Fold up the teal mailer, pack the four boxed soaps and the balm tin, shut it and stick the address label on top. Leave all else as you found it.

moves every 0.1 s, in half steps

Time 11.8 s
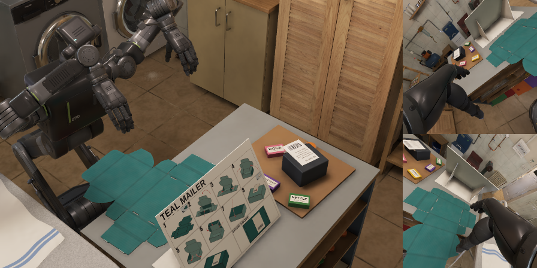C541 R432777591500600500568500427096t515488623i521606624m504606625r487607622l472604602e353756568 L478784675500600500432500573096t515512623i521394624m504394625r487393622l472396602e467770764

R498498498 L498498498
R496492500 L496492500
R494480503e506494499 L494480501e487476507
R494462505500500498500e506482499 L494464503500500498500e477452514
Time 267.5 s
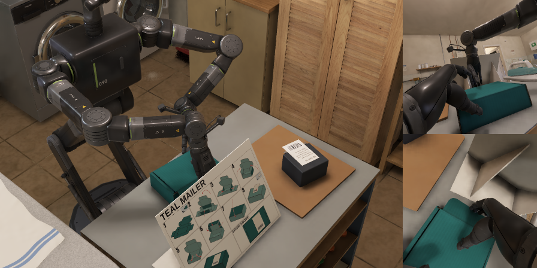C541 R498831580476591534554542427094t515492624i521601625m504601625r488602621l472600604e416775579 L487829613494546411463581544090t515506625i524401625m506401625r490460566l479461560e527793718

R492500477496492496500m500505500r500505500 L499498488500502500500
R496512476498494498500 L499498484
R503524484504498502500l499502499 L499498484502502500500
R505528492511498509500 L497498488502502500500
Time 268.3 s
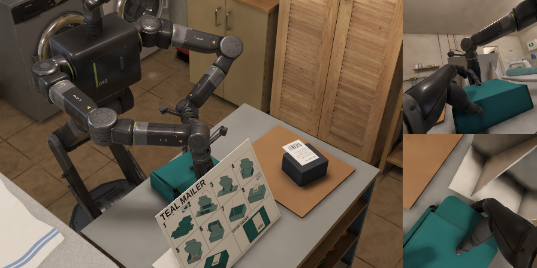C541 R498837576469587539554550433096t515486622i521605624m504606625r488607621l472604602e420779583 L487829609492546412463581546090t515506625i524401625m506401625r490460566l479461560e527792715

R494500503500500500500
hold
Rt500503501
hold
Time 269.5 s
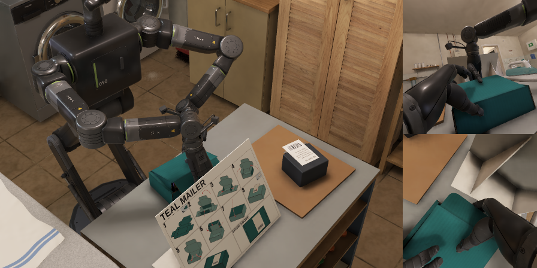C541 R494831581475591532557541428096t515489623i521609623m504606625r488607621l472604602e413775576 L487829609492547412463581546092t517508624i524401625m506401625r490460566l479461560e528792715

R475476532487500489500i501495502
R471480535481498486500i501494502 Lt497496500
R471486537483498485500i501494502 Lt497495500
R473490534487498489500 Lt497495501
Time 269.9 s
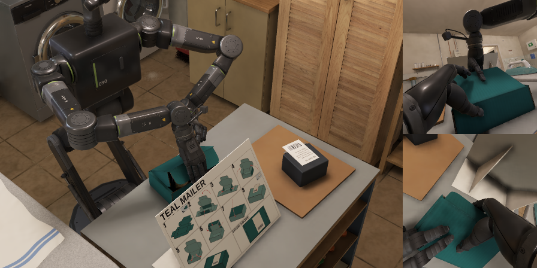C541 R489828587484596521560527425096t515488623i521607624m504606625r488607621l472604602e406772572 L487829609492547412463581547093t516508623i524401625m506401625r490460566l479461560e528792715

R477496530494500495500i500494502 Lt496494501
R478498528
R484500521 Lt497493501
hold
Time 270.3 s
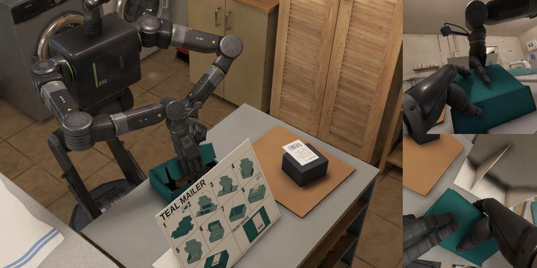C541 R486828591485597519560524424096t515488623i521607624m504606625r488607621l472604602e404772571 L487829609492546412464581546092t513507624i524401625m508399625r490460566l479461560e528792715

R496498504500498500500i501494502
Lt500494502m498503501
hold
R498496504 Lm498504501
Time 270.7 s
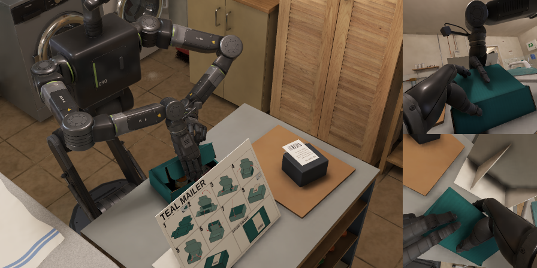C541 R486828591485597519560524424096t515488623i521606624m504606625r488607621l472604602e404772571 L487829609492546412464581546092t513506624i524401625m507399625r490460566l479461560e527792715

Lt501493501
R498496504500502500500i500494502 L502502498505502506500m498505500
R499494506502508502500i500493502 L506504497513508511500
R498492504506508503500i500492502e510492505 L508506495517508515500t501494501m497506500
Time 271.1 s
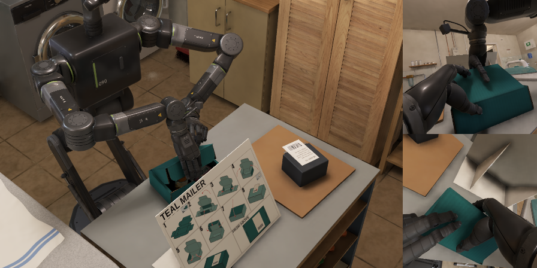C541 R486828591485597521557526422096t515488623i521604625m504606625r488607621l472604602e404772571 L488829609487550414462577551089t515504625i524401625m507398625r490460566l479461560e528791717

R500492502508504505500i500492502 L507508493519506514500t501496501
R502492498511500507500i500492502 L505510492519502512500m497506501e503476494
R502490498513500509500i499491502 L503512492519500512500
R504488496513500507500i499491502 L503512494515498511500t499498500m498507501
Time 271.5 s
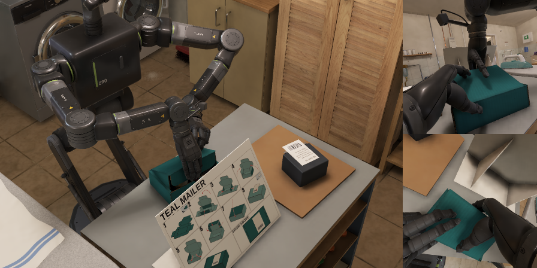C541 R486826591480594528555535424096t515488623i521601625m504606625r488607621l472604602e406771572 L488831608481558421457568560088t516503625i524401625m506400625r490460566l479461560e529786717

R503490494511500507500i499491502 L502512496513500509500t499499500
Ri499490503 L502510498508500505500t498500500e500502502
R500494500504498502500 Le500504502
Ri500492502 Lt497500500m499506501
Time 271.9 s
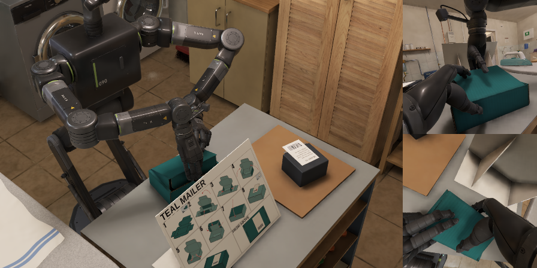C541 R487826590477592532554539425096t515488623i520599626m504606625r488607621l472604602e407771573 L489832608479560423455564562089t516505625i524401625m506401625r490460566l479461560e529786717

Ri500493501
R498496504500500500500i501496501 Lt498499500
R498496504i501498500 Lt498499500
Ri501501500
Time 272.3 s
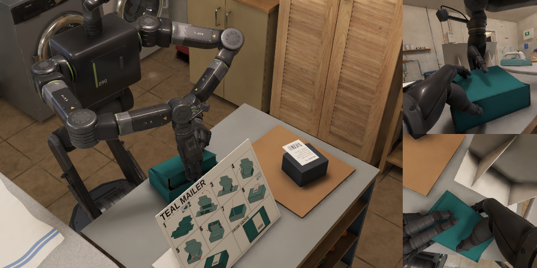C541 R487826590477592532554539425096t515488623i520598627m504606625r488607621l472604602e407771573 L489832608479560423455564562089t515505624i524401625m506401625r490460566l479461560e529786717

Ri501502499
Ri501503499
Ri501502499
Ri501502499 Lm499504500
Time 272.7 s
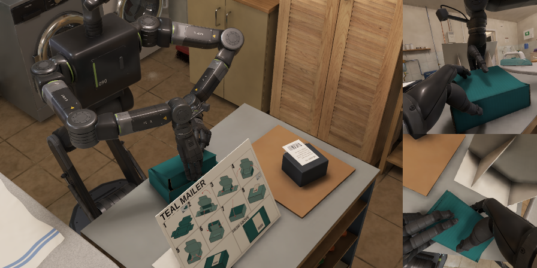C541 R487826590477592532554539425096t515488623i521602625m504606625r488607621l472604602e407771573 L489832608479560423455564562090t515506624i524401625m506402626r490460566l479461560e529786717

Ri501502499
Ri501502499
Ri501502499
Ri501503499 Lm499503500
Lt498499500
hold
Ri501502499
Ri501502499
hold
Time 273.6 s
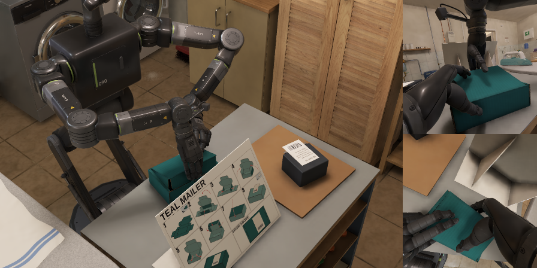C541 R487825590477592532554539425096t515488623i521604625m504606625r488607621l472604602e407771573 L489832608479561423455564562090t515506624i524401625m506401625r490460566l479461560e529786717

Ri501503499
hold
Ri501503499 Lm499502501
Lt499499501
R501494492502504500500i499500500 L500502500502502502500
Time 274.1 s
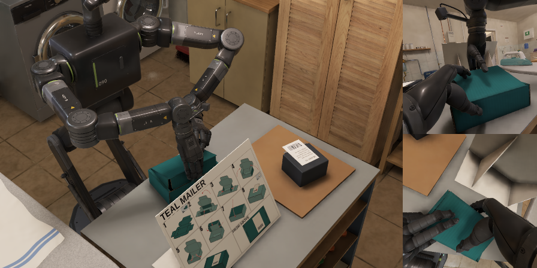C541 R487825590477592532554539426096t515488623i522607624m504606625r488607621l472604602e407771573 L489832608479561423455564562090t514506625i524401625m506401626r490460566l479461560e529786717

R506490479502506502500 L502504500504506502500
R512482473500506502500 L502504498508506503500t499500500i500501500m499501500
R514474475498504498500 L502504496511504507500t500497501i500503501m500502500r500500499
R509464483494502495500 L500504496513502507500t501494501i500504501m500503500r500500497l500499498
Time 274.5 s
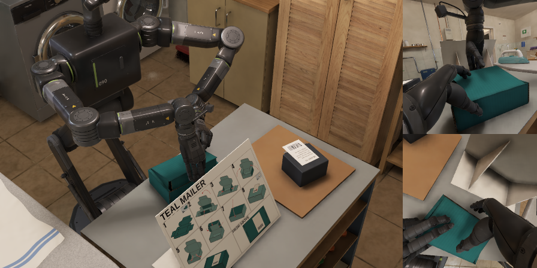C541 R490823586478592533551540424096t515488623i521606624m504606625r488607621l472604602e409770574 L489833608475563426455560566089t514506625i524402625m506401626r490460566l479461560e529784718

R499456494489500493500 L500506496513500509500l501500497e500496500
R491450507485500491500 L500506496513500507500r500500497l501500497
R485448517483500487500 L499504494511500507500r500500497l500500498e500500500
R485462515485500489500 Ll500499498
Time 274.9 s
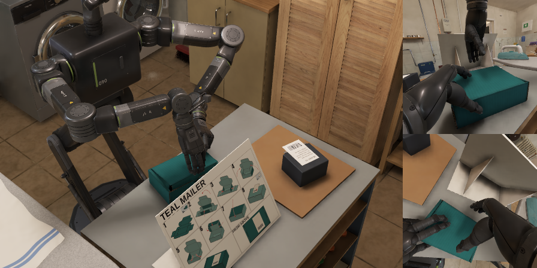C541 R489814586484596525553530421096t515488623i521606624m504606625r488607621l472604602e407765573 L490835607472567432453552571085t516503625i524405626m507401626r490460562l479461556e529783718

R491482509 L498500498504500502500i500501500r500499498
Lt500497501m500503500l500499499
Li500501500r499499498l500499499
Lt500498500l500500498
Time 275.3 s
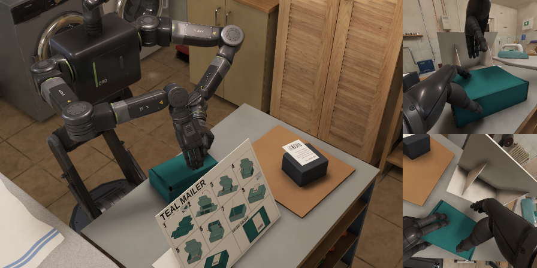C541 R489812587486597521554525420096t515488623i521606624m504606625r488607621l472604602e406764573 L490835607471568433452550572083t516502626i524406626m507402625r490459560l478459554e529783718

Lt499497500
Lr500499499
R496496498 Lt499499500m499503500
Lt499500500i500499500m499502500l501500501
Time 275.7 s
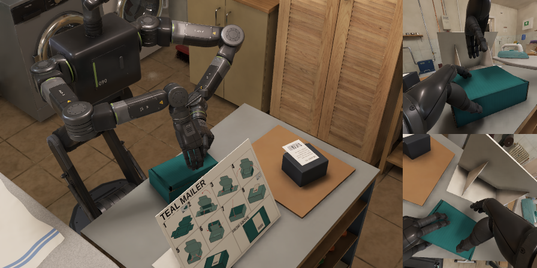C541 R488812587486597522554526420096t515488623i521606624m504606625r488607621l472604602e406764572 L490835607471568433452550572083t516502625i524406626m507402625r490458559l478460553e529783718

Lt499501500r500501501
R496498500 Lt500501499i500498499m499501500r500501502l500500502
Lt500502499r500501503l500501502
Li500496499m499500500r500501503l500501502
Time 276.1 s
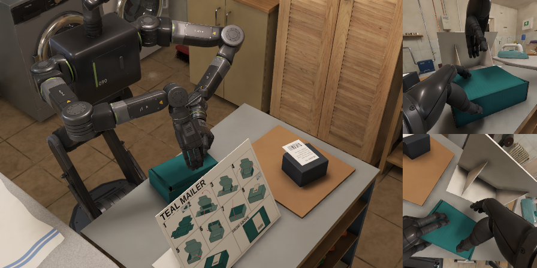C541 R488812587486597522554526420096t515488623i521606624m504606625r488607621l472604602e405764572 L490835607471568433452551572086t515504625i524404625m507401625r490459561l478460555e529783718

L498500496502500502500l500500502
L499504492506500505500t500501500i500497500m499499500r500500502l500500502
L501506488511500509500r500500502
L501508490513500509500t500501500r500500502l500500502
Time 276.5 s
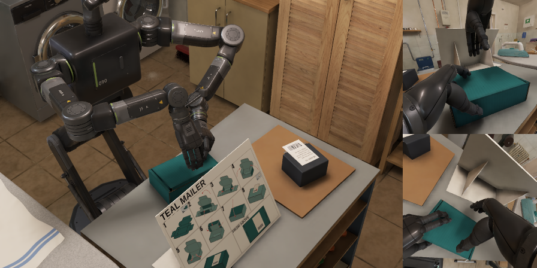C541 R488812587486597522554526420096t515488623i521606624m504606625r488607621l472604602e406764572 L490836606468570436450545574091t515506624i524400625m507400625r490459564l478461558e529782716

L501506494513500507500r500500502
L500504498508500503500r500500502
L500504500506500503500m499501501l501500501
hold
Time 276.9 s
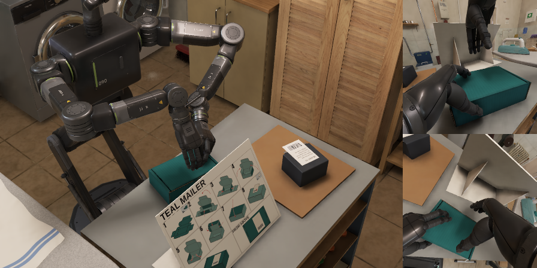C541 R488812587486597522554526420096t515488623i521606624m504606625r488607621l472604602e405764572 L490836605466572440449540576091t515506624i524400625m507400625r490459565l478461559e530780714

Lr500501502
hold
hold
R488498495t500509501i500495501m500495500r500495500l500497502 L498468518t500495500i500505500m499504500r500500501
R477498492500496500500t500514501i500490501m500490500r500490500l501493504 L499436536t500490500i500511500m499509500e504452544
